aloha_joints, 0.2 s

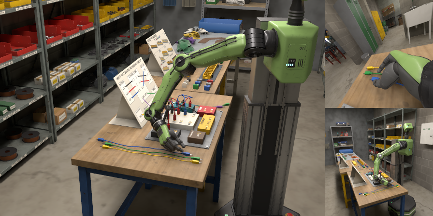R joints -50 58 58 67 106, 171 -473 834, 22 80 -55, 96 -27 0, 13, tips 15 27 124, 15 67 125, 6 44 74, -10 40 66. Torso joints 756. Base. Camera 1668 -574 1676, -92 1 -40, 0 100 1
[-0.873, 1.017, 1.006, 1.161, 1.849, 0.13, 0.015, 0.027, 0.124, 0.015, 0.067, 0.125, 0.006, 0.044, 0.074, -0.010, 0.040, 0.066, 0.756, 0.000, 0.000, 0.000]

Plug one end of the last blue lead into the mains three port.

[-0.867, 1.002, 1.023, 1.139, 1.849, 0.13, 0.015, 0.027, 0.124, 0.015, 0.066, 0.125, 0.006, 0.043, 0.074, -0.010, 0.040, 0.065, 0.756, 0.000, 0.000, 0.000]
